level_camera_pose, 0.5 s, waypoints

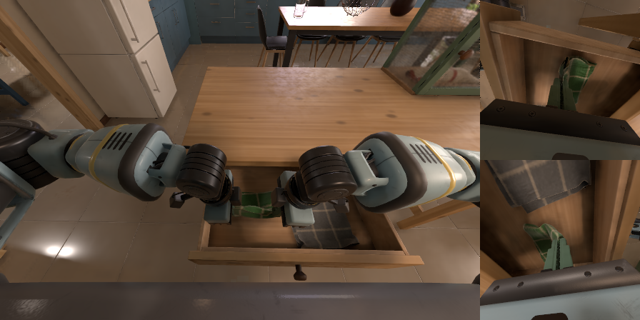R 99 422 156, -18 98 7, -2 7 -100, 3. L -27 425 161, 16 98 6, 3 -7 100, 3. Base. Head 0 52. Camera 1191, 0 79 62, 100 0 0
R525605289482598507498507400003 L493606290516598506503493600003 B500500500 E500500

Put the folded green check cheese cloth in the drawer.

R525611284482598502498502400001 L493612285517599502503498600000
